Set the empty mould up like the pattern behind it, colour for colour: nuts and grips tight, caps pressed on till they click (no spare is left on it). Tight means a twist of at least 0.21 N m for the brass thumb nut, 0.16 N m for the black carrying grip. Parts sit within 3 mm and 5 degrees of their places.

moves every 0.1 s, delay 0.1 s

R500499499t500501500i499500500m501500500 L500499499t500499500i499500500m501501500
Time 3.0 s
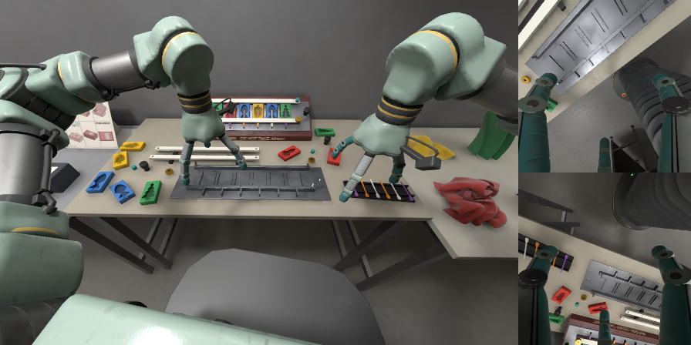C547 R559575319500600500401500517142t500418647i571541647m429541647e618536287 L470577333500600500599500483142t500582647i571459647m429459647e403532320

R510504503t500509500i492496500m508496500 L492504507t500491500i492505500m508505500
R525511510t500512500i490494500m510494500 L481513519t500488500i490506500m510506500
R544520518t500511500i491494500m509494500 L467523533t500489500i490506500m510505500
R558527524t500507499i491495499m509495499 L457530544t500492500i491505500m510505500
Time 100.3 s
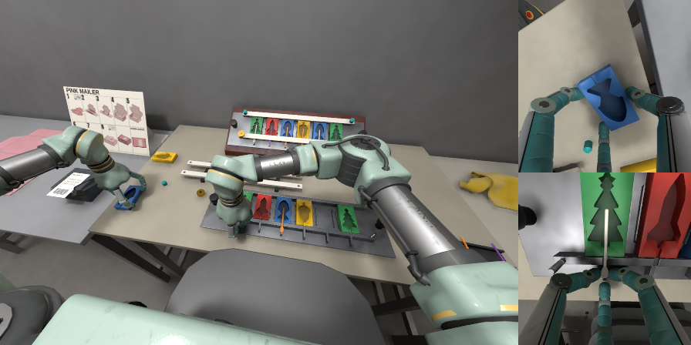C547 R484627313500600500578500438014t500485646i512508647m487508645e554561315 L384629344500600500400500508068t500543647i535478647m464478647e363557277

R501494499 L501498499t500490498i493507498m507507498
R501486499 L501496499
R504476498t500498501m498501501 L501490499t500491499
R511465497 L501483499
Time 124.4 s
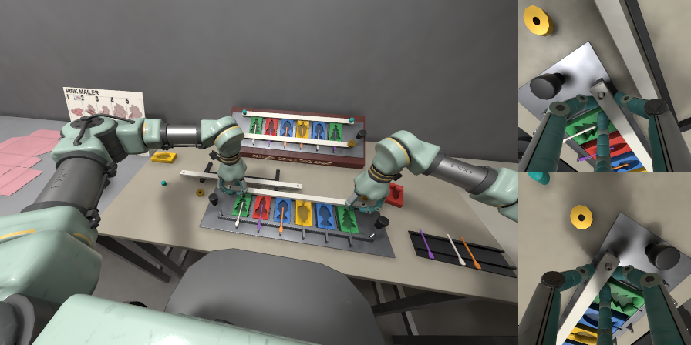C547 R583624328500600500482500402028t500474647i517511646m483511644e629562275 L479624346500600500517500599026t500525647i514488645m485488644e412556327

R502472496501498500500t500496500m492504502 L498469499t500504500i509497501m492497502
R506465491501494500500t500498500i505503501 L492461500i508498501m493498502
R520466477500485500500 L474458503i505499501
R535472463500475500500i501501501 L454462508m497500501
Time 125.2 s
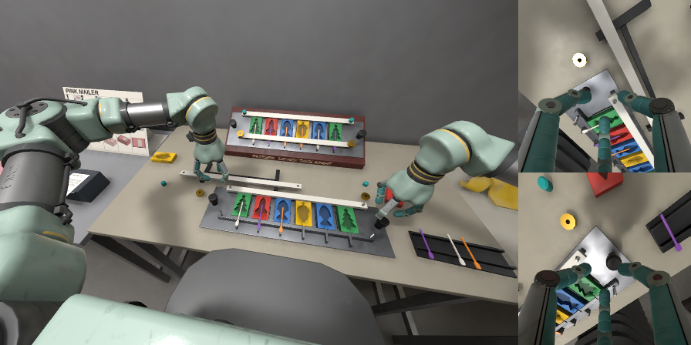C547 R597611314500600501516501401045t500469647i526516647m474515647e639553257 L462607350500600500517500598044t500530647i526485646m474485647e398545319

R554501443499461500500 L419499515
R553504445499462499500 L419499515
R543515454500468500500 L419500514
R531524467500477500500 L420499514
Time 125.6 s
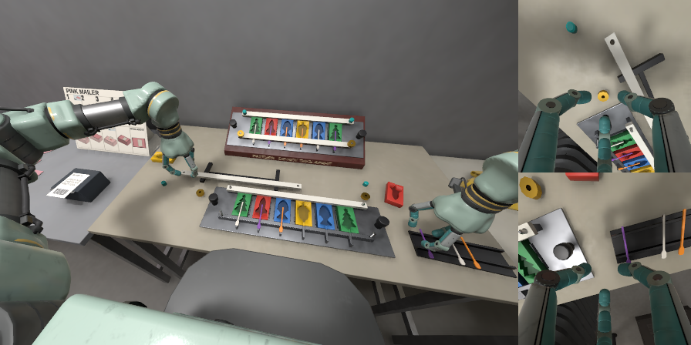C547 R614611296500600500555500417045t500469647i526516647m474515647e645551232 L436607356500600500517500599044t500530647i526485646m474485647e383545308

R517522480500486500500 L426500513
R508513491 L436499512
L457500508
L477499503
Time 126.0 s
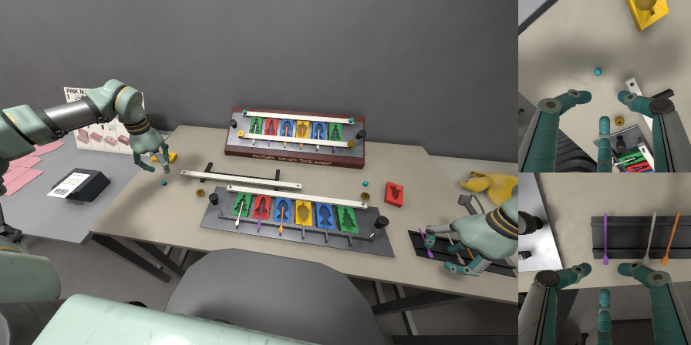C547 R622618288499600501572501430045t500469647i526516647m474515647e645553221 L411607361500600500517500599044t500530647i526485646m474485647e376545300

hold
L498498499
L500498499
hold
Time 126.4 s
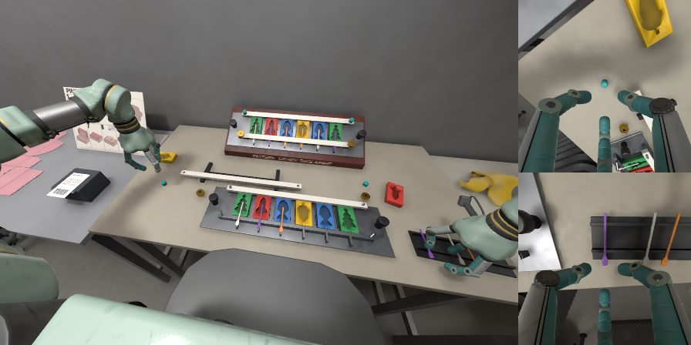C547 R622618288500600500572501431045t500469647i526516647m474515647e646553221 L406607362500600500517500598044t500530647i526485646m474485647e375545298

R499499499
Rt500504500i496497500m504498500
R499501499t500512500i490494500m510494500
R500502499t500503499i496497499m504498499
R500504499t500502500i498498500m502499500
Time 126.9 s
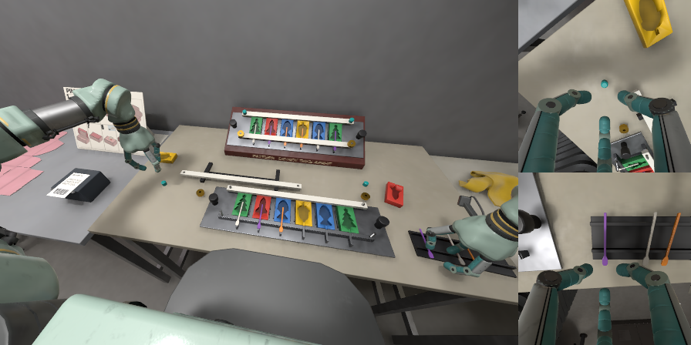C547 R622618288500600500572501431036t500474647i523513647m477513647e646553221 L406607362500600500517500599044t500530647i526485646m474485647e375545298

R500504499500501500500t500501500i499499500m501499500
R500505499t500506499i494497498m505497498
R500504500t500503500i497499500m502498500
R500505499t500501500i498499500m501499500
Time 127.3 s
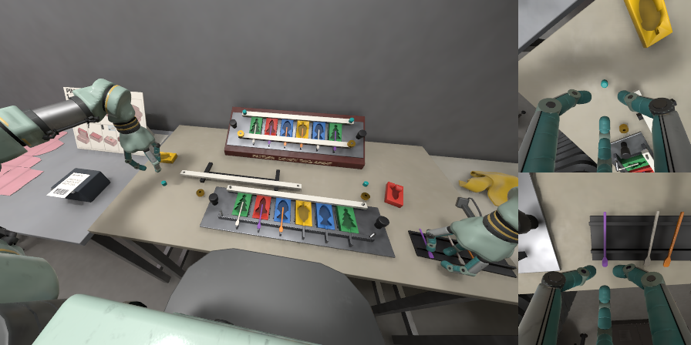C547 R622620288500600500572501430027t500478646i519511646m481511646e646553221 L406607362500600500517500599044t500530647i526485646m474485647e375545298

R499506499t500503499i496498499m504498499
R499509499t500501500i499500500m501500500
R499512499t500503499i496498498m504498498
R500515499t500500501i501500501m500500501
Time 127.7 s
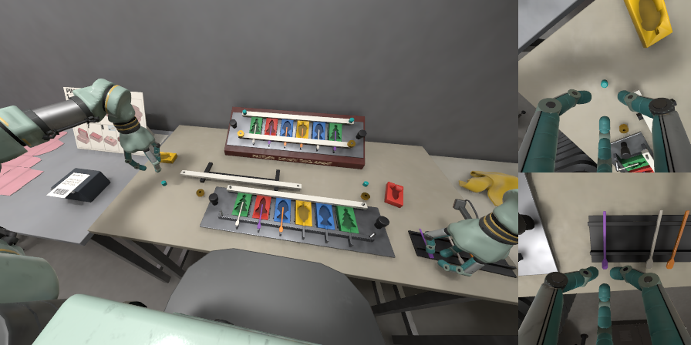C547 R622622288500600500571500430020t500481646i515509646m484509645e646553221 L406607362500600500517500599044t500530647i526485646m474485647e375545298

R500516499t500501500i498498500m502499500
R500512499t500502499i496498499m503498499
Rt500500501i501501501m499500501
Rt500499501m498501501
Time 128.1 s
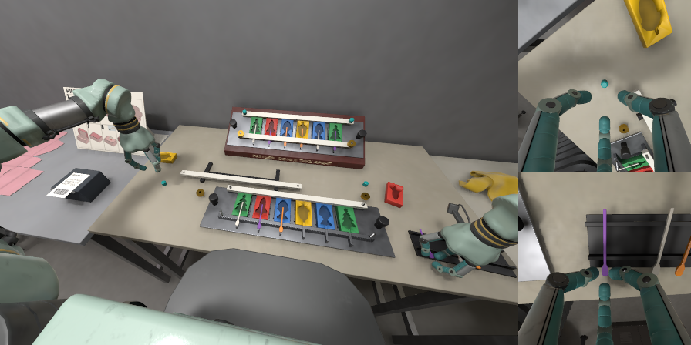C547 R622627288500600500571500430017t500482646i513508646m486508645e646554222 L406607362500600500517500599044t500530647i526485646m474485647e375545298

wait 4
R499499499
hold
hold
hold
Rt500504500i496498500m503499500 L500511499t500495500i497502501m504502500
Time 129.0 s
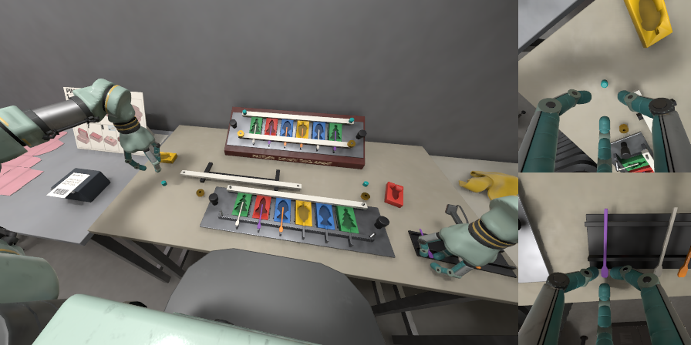C547 R622628288500600500571501430020t500481647i515509647m484509646e646554222 L406607362500600500517500599044t500530647i526485646m474485647e375545298

R500500500t500505500i496497500m504498500 L501524499
Rt500505500 L501535499t500494500i496503500m504502500
Rt500502499i496498498m503498499 L501536499t500495500i495503500m504503500
Rt500504498i494496497m505497498 L500526499t500499499i498501499m501501499
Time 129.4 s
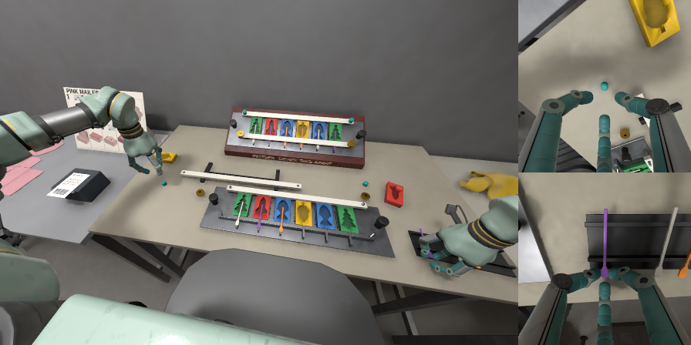C547 R622628288500600500571501430013t500486647i512507647m487507646e645554223 L406613362500600500517500599036t500525647i523486647m478487647e375548299

R499497499 L500514498t500495498i494504498m506503498
R500490498t500504498 Lt500499500i498501500m502501500
R499481499 Lt500497499i497502499m503502499
R492470500 Lt500495499i494504498m506503498
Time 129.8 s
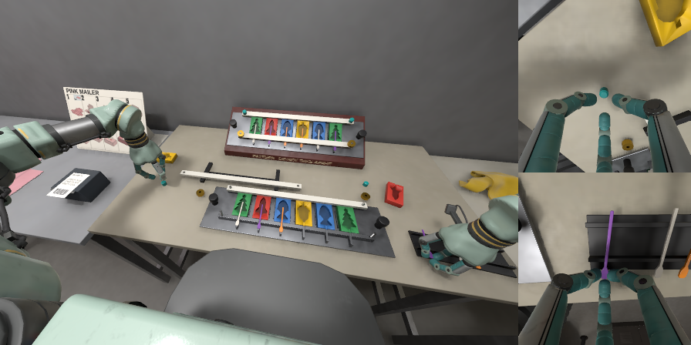C547 R622628288500600500571500430007t500486646i510507646m492505645e646554222 L406620362500600500517500599026t500521646i518489646m482489645e375551299

R481463503500499500500i497495498 Lt500501501i501500501m499499501
R459466507500498500500 Lt500499500i498501500m502501500
R438475511500496500500 Lt500503502i503498502m497498502
R423486513499495500500e494498564 Lt500502501m498499501
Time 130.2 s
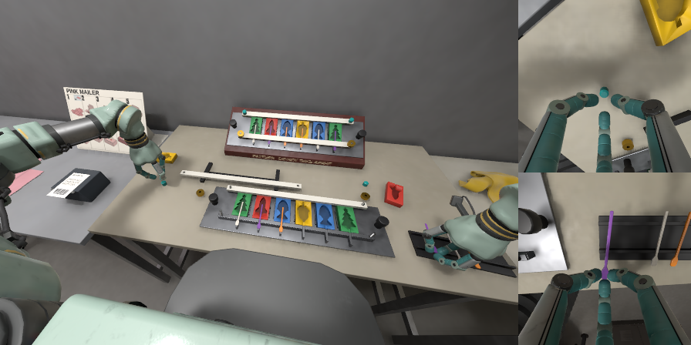C547 R617618289500600501572501430007t500487646i510507646m492505644e645553224 L406620362500600500517500599023t500520646i517491646m484490646e375551299

R417493515500495500500e488500576
R415497515500496500500e481500584 Li501499500
R416501514500496500500
R426508511500496500500
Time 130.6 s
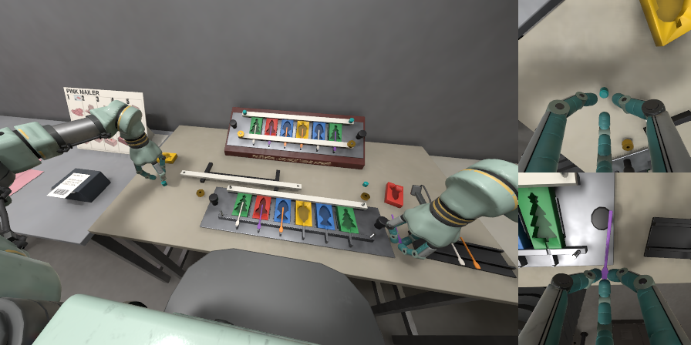C547 R592615294500600500575500434007t500487646i510507646m492505644e643553246 L406620362500600500517500599026t500521647i518490647m482489646e375551299

R440514509
R462514505500498501500
R481508502
Ri497494498
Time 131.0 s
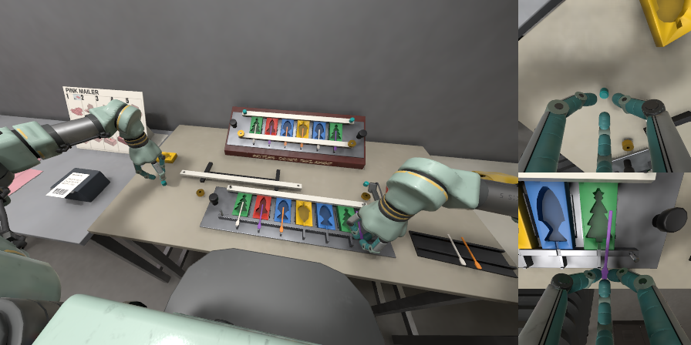C547 R571618298501600500578499437007t500487646i510507646m492505644e634556268 L406620361500600500517500599027t500521647i519489647m482489646e375551298

hold
hold
hold
hold
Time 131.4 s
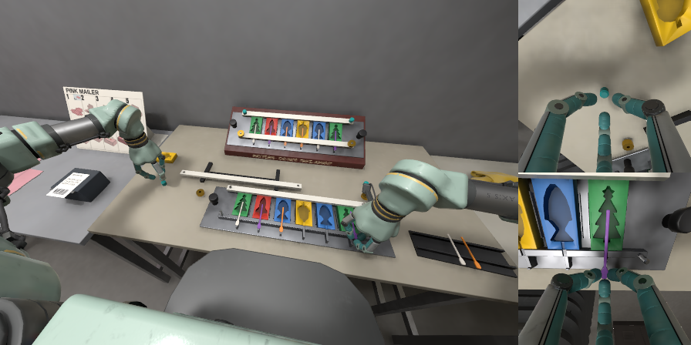C547 R569619298500600500578500437007t500487646i511506647m492505644e633556270 L406620361500600500517500599027t500521647i519489647m482489646e375551299

hold
R501499499
hold
hold
Rm498501500
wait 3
Rm498501500
hold
hold
